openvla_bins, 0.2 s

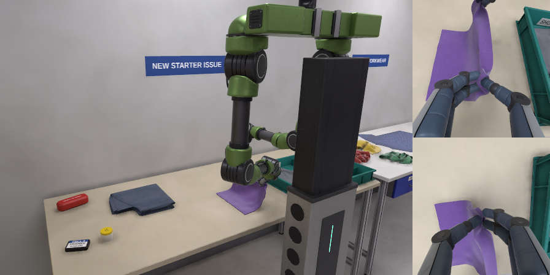R 196 179 1786, 2 90 44, 86 -24 45, 1, tips 0 -8 142, 12 10 145, -12 9 145. L 307 242 1613, -23 57 79, 89 -21 40, 0, tips 0 8 142, 12 -9 145, -12 -7 144. Base. Camera 815, 0 -96 -28

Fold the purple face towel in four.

138 132 135 129 128 126 0 128 128 128 128 128 128 128 128 128 138 132 135 128 130 125 0 128 128 128 128 128 128 128 128 128 128 128 128
